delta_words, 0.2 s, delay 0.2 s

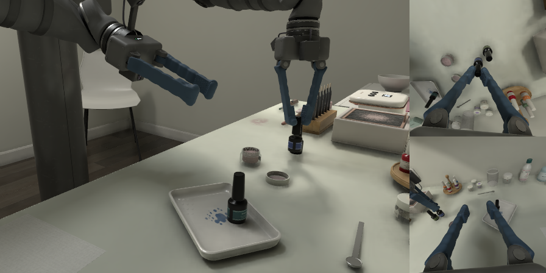R -8 98 546, 81 38 -44, -48 0 -88, 46. L 197 175 673, 2 99 -14, 99 0 16, 12. Camera 264, 1 31 95, 100 -2 0

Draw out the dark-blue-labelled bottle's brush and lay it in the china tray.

R left 71 up 22 near 93 tipaway 1 tipleft 1 L down 17 tipaway 0 close 12
